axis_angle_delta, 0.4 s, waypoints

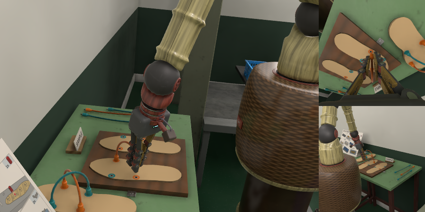R 544 242 78, 16 -19 -97, 77 64 0, 12. Camera 537 1000 589, -5 -91 -41, -100 1 9

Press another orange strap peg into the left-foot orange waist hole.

position: 0.0 -0.2 -0.2; rotation: -0.53 0.66 -0.54 0.2; gripper: 0.0
